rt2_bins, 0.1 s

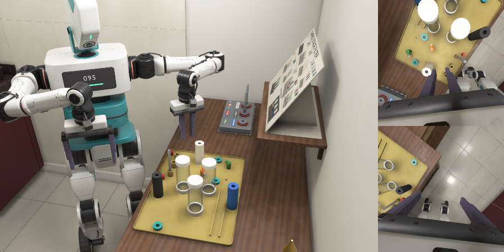R 509 -17 252, 0 0 -100, 0 -100 0, 128. L 325 360 179, -1 0 -100, 18 -98 0, 30. Base. Camera 1516 72 985, -82 20 -53, 25 97 -1

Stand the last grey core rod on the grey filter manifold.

0 128 128 128 128 128 128 0 128 128 128 128 128 128 196 128 128 122
